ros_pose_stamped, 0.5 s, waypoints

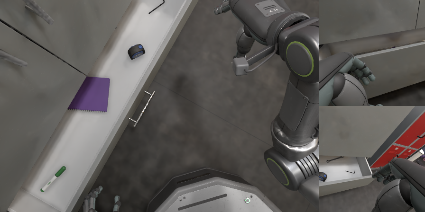R 695 -135 466, 0 0 -100, 100 0 0, 114, tips 18 -13 147, 25 124 148, 5 125 149, -15 125 145, -33 123 122. L 330 334 121, 46 -25 -85, -69 -70 -17, 56, tips 18 -19 148, 25 -92 149, 5 -93 149, -15 -94 144, -33 -96 130. Camera 551 83 948, 6 -3 -100, -27 -96 2
right_pose: {position: {x: 0.6949, y: -0.1351, z: 0.4662}, orientation: {x: -0.707, y: -0.707, z: 0.001, w: 0.000}}
right_gripper: {position: 0.1142}
right_thumb: {thumb_x: 0.0178, thumb_y: -0.0127, thumb_z: 0.1470}
right_index: {index_x: 0.0251, index_y: 0.1241, index_z: 0.1484}
right_middle: {middle_x: 0.0047, middle_y: 0.1246, middle_z: 0.1491}
right_ring: {ring_x: -0.0149, ring_y: 0.1251, ring_z: 0.1447}
right_little: {little_x: -0.0334, little_y: 0.1229, little_z: 0.1224}
left_pose: {position: {x: 0.3302, y: 0.3338, z: 0.1209}, orientation: {x: 0.881, y: -0.386, z: 0.272, w: 0.024}}
left_gripper: {position: 0.0556}
left_thumb: {thumb_x: 0.0183, thumb_y: -0.0190, thumb_z: 0.1476}
left_index: {index_x: 0.0250, index_y: -0.0924, index_z: 0.1490}
left_middle: {middle_x: 0.0050, middle_y: -0.0925, middle_z: 0.1491}
left_ring: {ring_x: -0.0153, ring_y: -0.0936, ring_z: 0.1443}
left_little: {little_x: -0.0328, little_y: -0.0962, little_z: 0.1304}

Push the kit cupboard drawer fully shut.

right_pose: {position: {x: 0.6947, y: -0.1353, z: 0.4663}, orientation: {x: -0.707, y: -0.707, z: 0.001, w: 0.000}}
left_pose: {position: {x: 0.3322, y: 0.3357, z: 0.1151}, orientation: {x: 0.882, y: -0.386, z: 0.270, w: 0.022}}
left_thumb: {thumb_x: 0.0183, thumb_y: -0.0192, thumb_z: 0.1476}
left_index: {index_x: 0.0249, index_y: -0.0918, index_z: 0.1490}
left_middle: {middle_x: 0.0050, middle_y: -0.0917, middle_z: 0.1490}
left_little: {little_x: -0.0329, little_y: -0.0963, little_z: 0.1304}
